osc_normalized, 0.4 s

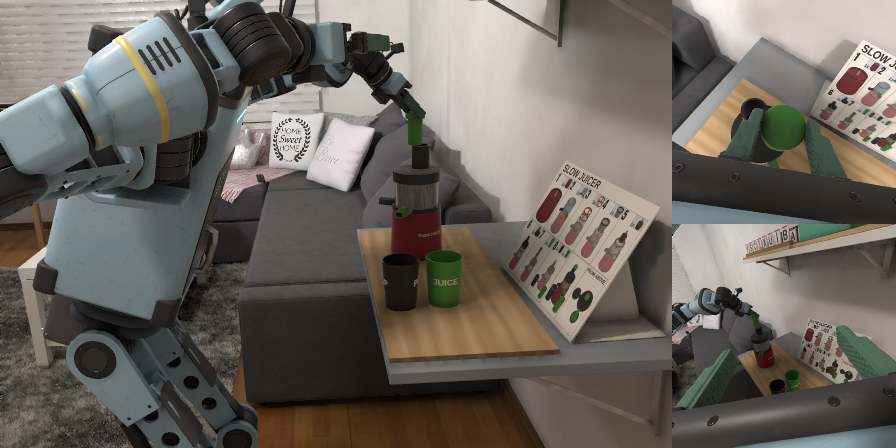R 330 -274 1316, 54 84 -7, 84 -54 8, 110. L 527 391 1131, 66 25 -71, 36 -93 0, 46. Base. Camera 286 -1223 1356, 2 95 -30, 100 -4 -4

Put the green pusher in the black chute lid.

[0.000, 0.000, 0.000, 0.000, 0.000, 0.000, -1.00, 0.059, 0.140, -0.013, 0.000, 0.000, 0.000, 0.35, 0.000, 0.000, 0.000]
